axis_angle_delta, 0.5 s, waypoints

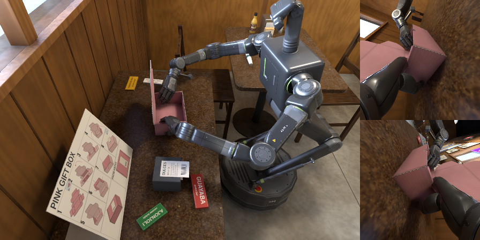R 622 -137 24, 53 20 -82, 1 97 24, 6, tips 15 33 124, 21 53 125, 4 55 125, -13 57 121, -28 61 109. L 636 97 24, 49 -27 -83, 11 96 -24, 6, tips 13 -38 123, 21 -58 124, 4 -60 124, -13 -61 122, -27 -65 109. Base. Camera 690 922 899, -10 -71 -70, -99 15 0

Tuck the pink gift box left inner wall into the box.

right position: -0.1 0.1 -0.4; rotation: -0.30 -0.96 0.00 0.4; gripper: 0.6; thumb: 0.0 0.0 0.0; index: 0.0 0.1 0.0; middle: 0.0 0.0 -0.1; ring: 0.0 0.1 0.0; little: 0.0 0.1 0.0
left position: -0.1 -0.4 -0.6; rotation: 0.06 -0.94 0.32 0.5; gripper: 0.7; thumb: 0.0 0.0 0.0; index: 0.0 0.0 -0.1; middle: 0.0 -0.1 0.0; ring: 0.1 0.0 0.0; little: 0.0 0.0 -0.1
base: 0.0 0.0 0.0
